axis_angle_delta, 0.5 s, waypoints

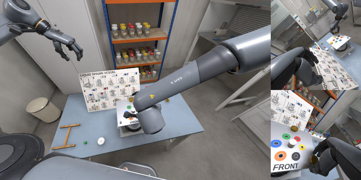R 377 -17 200, 4 -2 -100, 98 -19 5, 34, tips 17 21 123, 26 72 125, 6 72 125, -13 40 66. L 523 421 412, 0 -1 -100, -33 94 0, 40, tips 16 -18 123, 26 -75 125, 6 -75 125, -13 -40 67. Base. Head 10 48. Camera 128 15 671, 66 12 -74, 18 -98 0

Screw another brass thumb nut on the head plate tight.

right position: -0.4 0.0 0.0; rotation: 0.01 0.00 1.00 52.4; gripper: 3.5; thumb: 0.0 0.0 0.0; index: 0.0 0.0 0.0; middle: 0.0 0.0 0.0; ring: 0.0 0.0 0.0
left position: 0.0 0.0 0.0; rotation: 0.98 -0.13 0.18 0.1; gripper: 4.0; thumb: 0.0 0.1 0.0; index: 0.0 0.0 0.0; middle: 0.0 0.0 0.0; ring: 0.0 0.0 0.0
base: 0.0 0.0 0.0
